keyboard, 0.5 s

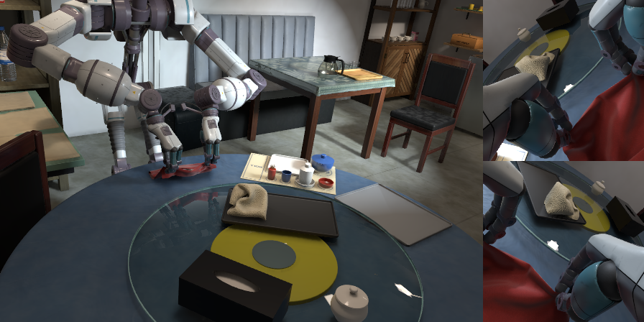R -202 718 1396, -2 100 2, 66 3 -75, 0, tips 22 52 151, 29 69 154, 6 67 153. L -65 721 1496, 0 100 -1, -39 1 92, 0, tips 22 -56 151, 31 -72 155, 6 -64 152. Base. Camera 794, 4 43 90, 100 -9 0

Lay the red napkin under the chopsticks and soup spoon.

R> a12 r15 w16 k1 e1 l1 L> a7 r14 w16 q3
